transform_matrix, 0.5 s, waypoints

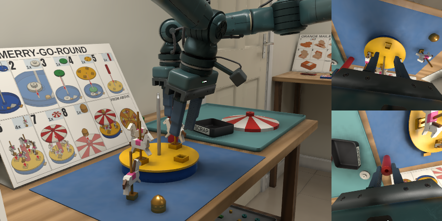R 585 -137 88, -1 0 -100, 0 100 0, 27. L 439 32 103, 25 0 -97, 2 100 0, 42. Base. Camera 56 610 293, 58 -79 -22, -81 -59 -1
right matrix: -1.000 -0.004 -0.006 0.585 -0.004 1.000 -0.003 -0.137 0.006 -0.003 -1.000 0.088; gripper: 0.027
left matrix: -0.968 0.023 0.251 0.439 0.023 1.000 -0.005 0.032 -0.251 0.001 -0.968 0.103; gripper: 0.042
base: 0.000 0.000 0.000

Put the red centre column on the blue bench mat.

right matrix: -1.000 0.007 -0.008 0.585 0.007 1.000 -0.010 -0.137 0.008 -0.010 -1.000 0.086; gripper: 0.044
left matrix: -0.970 0.017 0.242 0.439 0.016 1.000 -0.005 0.032 -0.242 -0.001 -0.970 0.078; gripper: 0.043
base: -0.001 -0.001 0.000
